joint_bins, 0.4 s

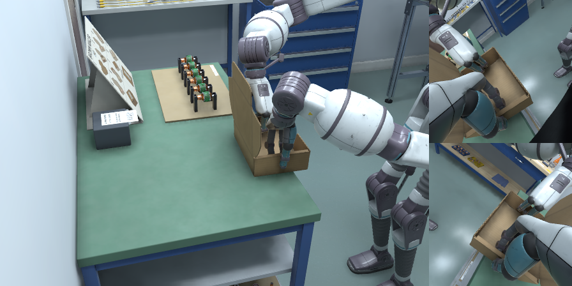R joints 70 34 -72 94 77 -72 -37, 639 -48 915, 4 -25 -97, -1 97 -25, 4, tips 25 39 153, 33 63 152, 9 63 151. L joints 47 28 -32 94 61 -97 -57, 651 154 920, 5 25 -97, 5 97 25, 4, tips 21 -38 153, 33 -63 153, 3 -63 153. Torso joints 552. Base. Camera 1107 1101 1656, -22 -81 -55, -96 26 0

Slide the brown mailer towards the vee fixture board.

134 125 130 96 143 126 94 0 128 128 128 128 128 128 128 128 128 145 109 120 96 120 134 126 0 128 128 128 128 128 128 128 128 128 129 128 128 128
